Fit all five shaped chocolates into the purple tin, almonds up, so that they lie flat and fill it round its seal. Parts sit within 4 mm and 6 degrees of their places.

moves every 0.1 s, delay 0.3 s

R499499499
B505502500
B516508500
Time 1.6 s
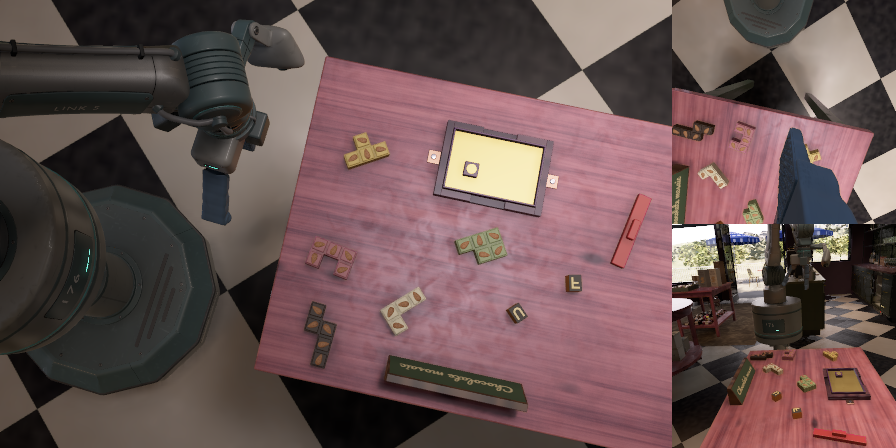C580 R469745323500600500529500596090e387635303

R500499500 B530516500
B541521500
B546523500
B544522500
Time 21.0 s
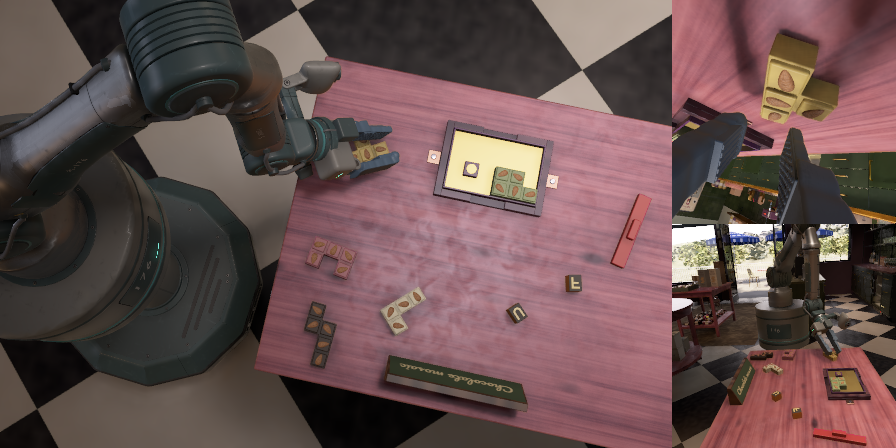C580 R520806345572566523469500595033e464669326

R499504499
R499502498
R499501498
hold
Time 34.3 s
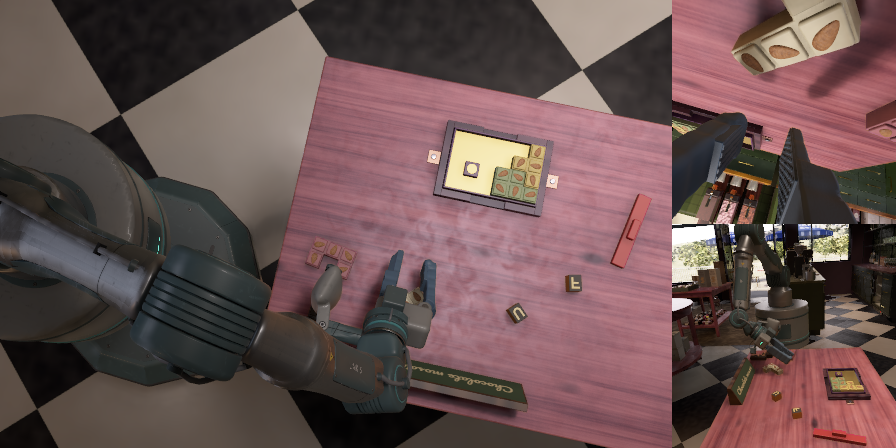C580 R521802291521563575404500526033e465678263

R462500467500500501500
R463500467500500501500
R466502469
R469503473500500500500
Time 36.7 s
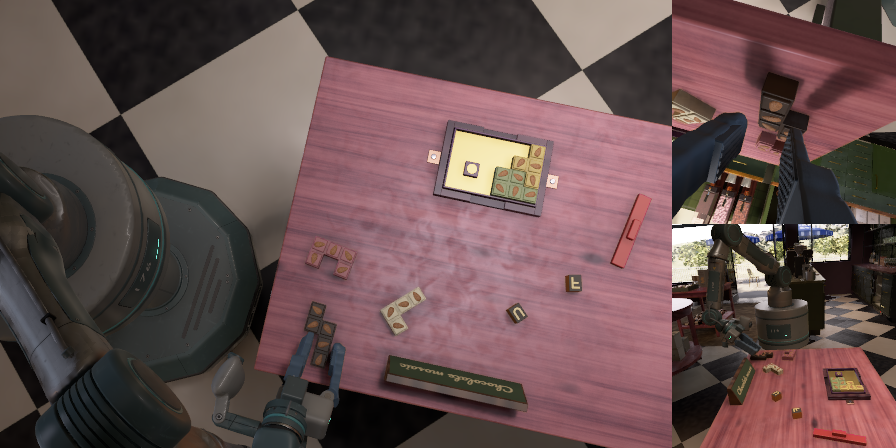C580 R490805263522562575404500528033e448677240

R500507501
R500506501
R499505501
R499503501500500500500
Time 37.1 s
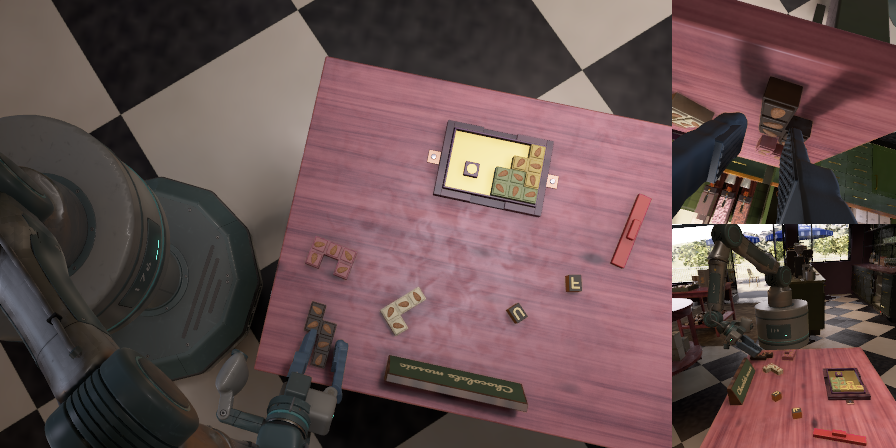C580 R491807264522562576404500528033e450679241

R500501501
R501500501
hold
hold
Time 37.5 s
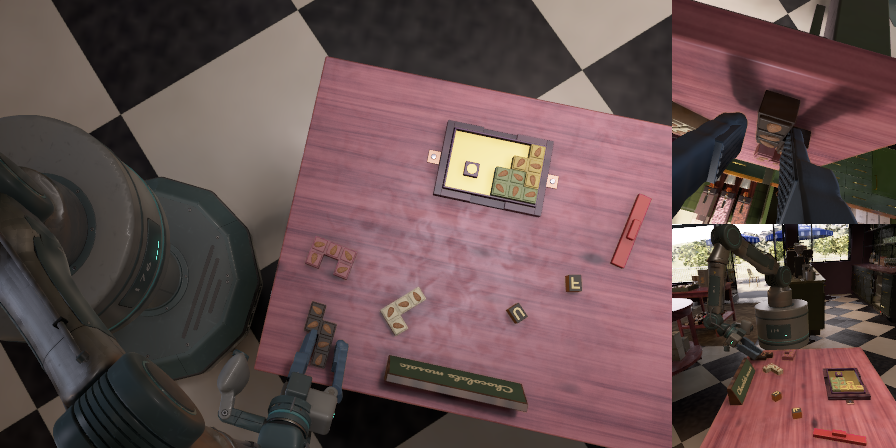C580 R491810264522561576404500528033e451681240

R499499501500500500487
hold
hold
hold
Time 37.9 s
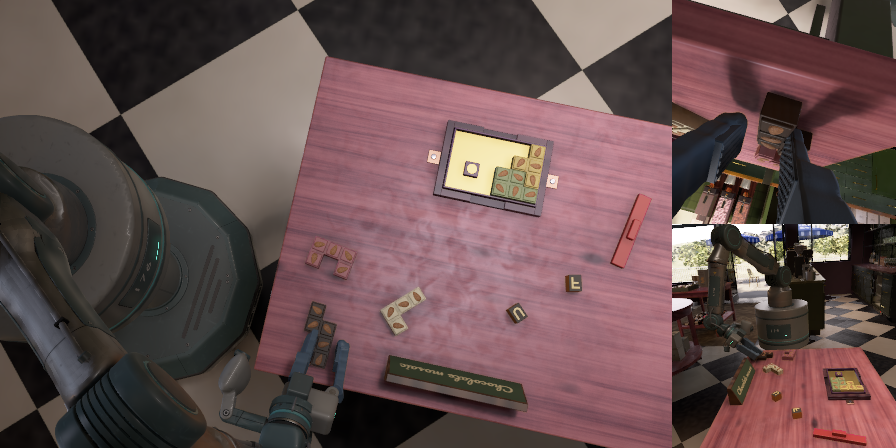C580 R491810264522562576404500528033e451682240

R500497501
R500492501500500500495
R500485502
R502477504500502500500
R505474508500504500500
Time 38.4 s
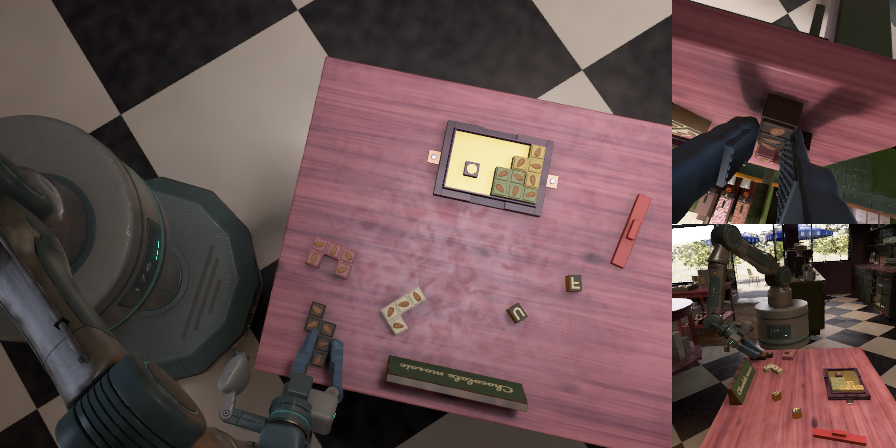C580 R491809264522561576404499528023e451681240

R510478513500506500500
R516485519500509500500
R523492524501513499500
R527496529501516499500
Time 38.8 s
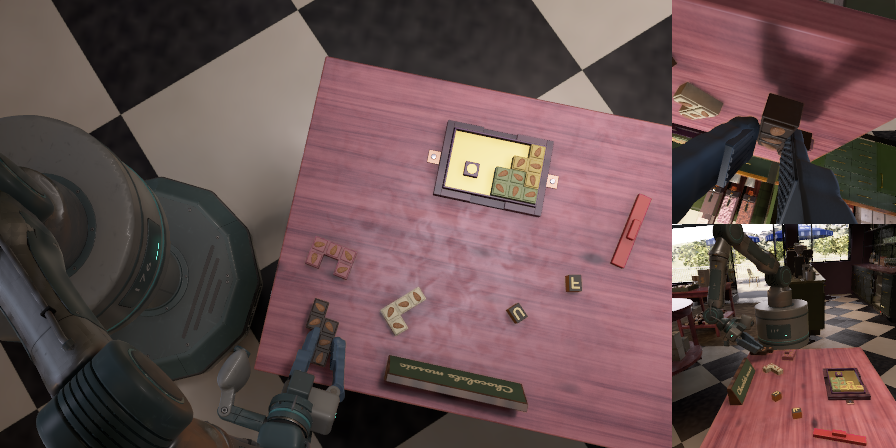C580 R493800266525562575405499532022e448673245

R529498531500517499500
R530498532500518499500
R530498532500518500500
R530498533500518500500
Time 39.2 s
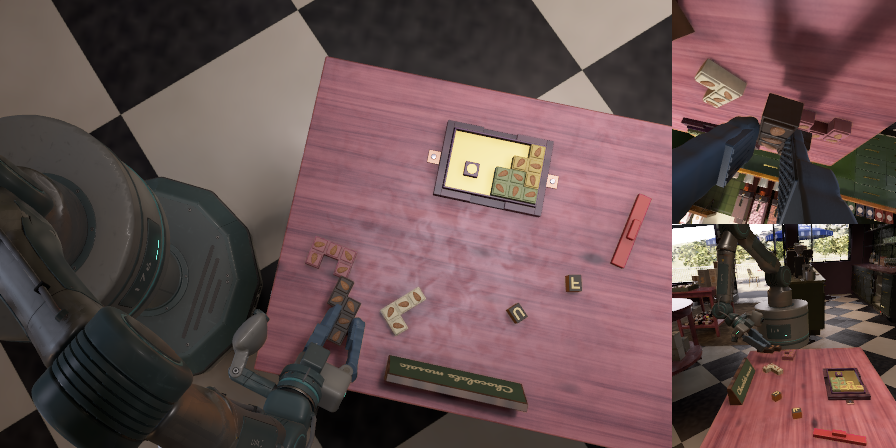C580 R502798274537561570412499547022e451670251

R530499533500518499500
R530499532500518499500
R529498531500518499500
R529498531500518499500
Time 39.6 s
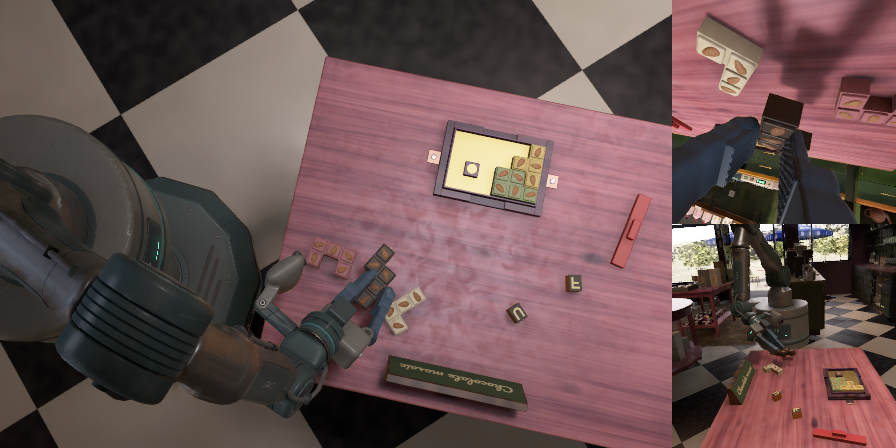C580 R515798288553562558427499568022e456667264

R528498531500518499500
R529498531501518499500
R528498530500517499500
R528499530500517500500
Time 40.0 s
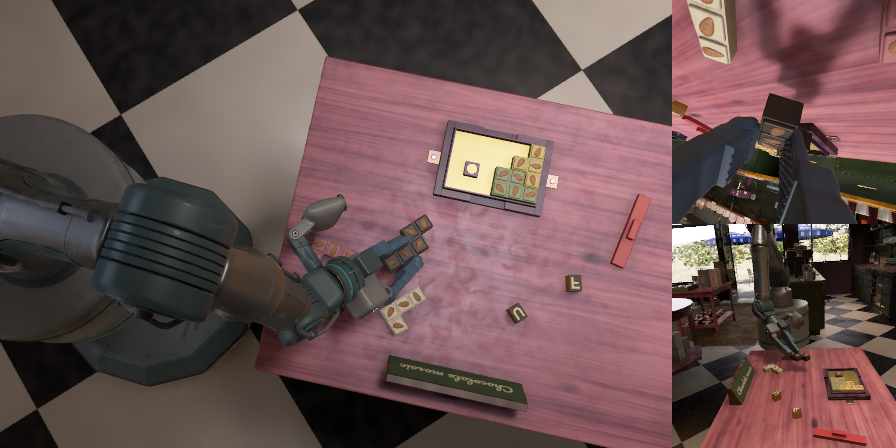C580 R530798302568562539451500587022e463666285

R527498530500517500500
R526498529500517499500
R525498528500516499500
R524498526500515500500
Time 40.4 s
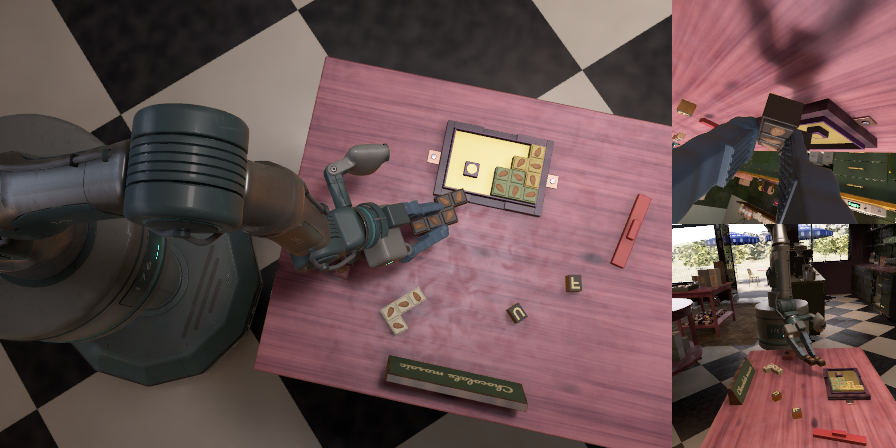C580 R541798313575562523471500596022e466666299

R523498525500514500500
R521499524501514499500
R520501524501514499500
R519501522500513500500
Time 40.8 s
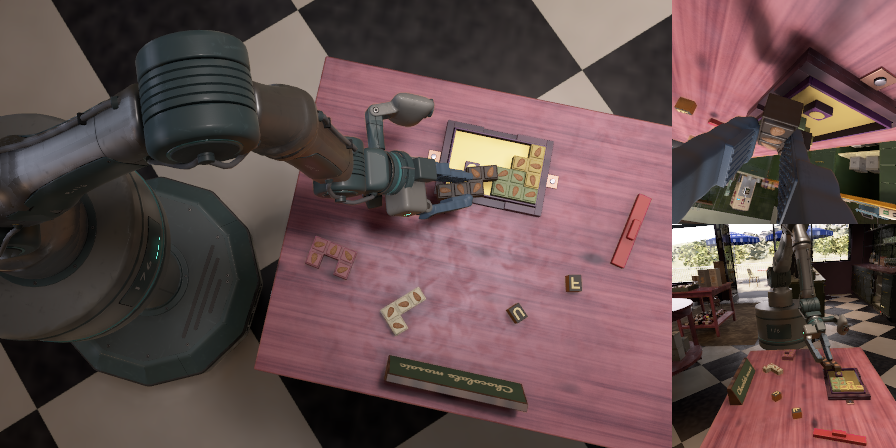C580 R554798326578562502498500600022e467670319

R515502517500510500500
R510503512501508500500
R505502507
R502501502500502499500
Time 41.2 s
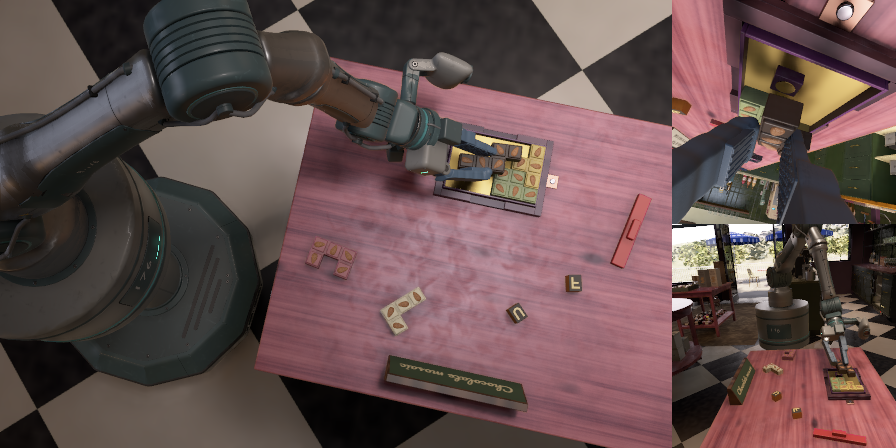C580 R563799336577562486517501598022e469676330

hold
R499499500
hold
hold
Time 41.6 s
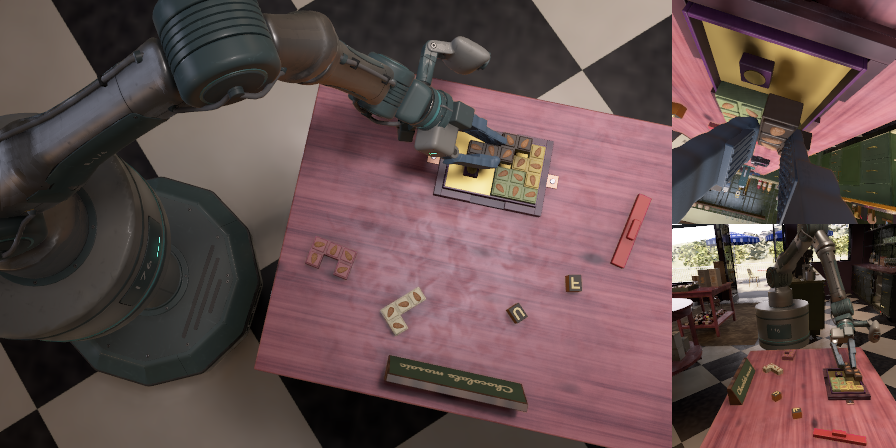C580 R565801338576562482523500597022e470679332

hold
hold
R499498498
R498498497
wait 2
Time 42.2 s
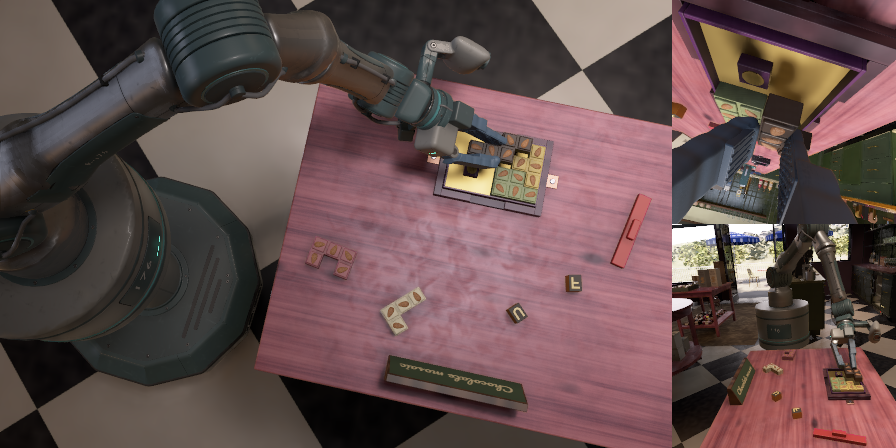C580 R565801338577562482523500597022e470679332

R499498499
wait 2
R500500499500499501500
R501502500
R501503500500499501500
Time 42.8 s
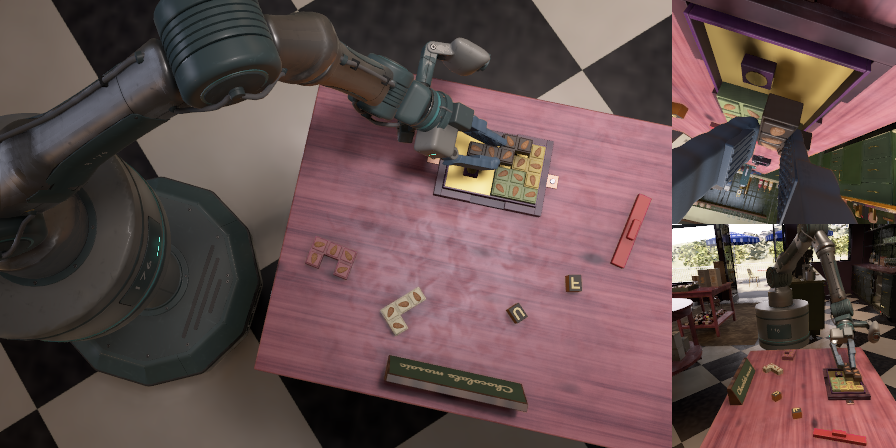C580 R565801338577562482523500597022e470679332

R499504500
R498504499
R498504499
R499504499
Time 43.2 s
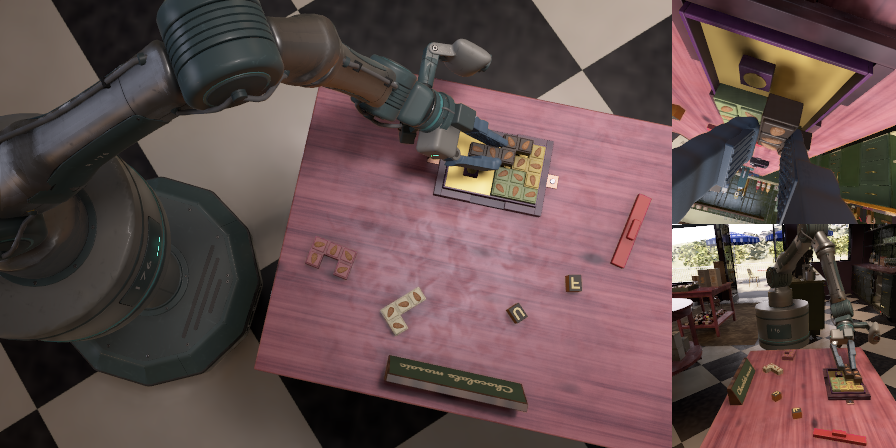C580 R566802338576563483522501598022e471680332

R499504499
R499504499
R500504499500499500500
R500504499
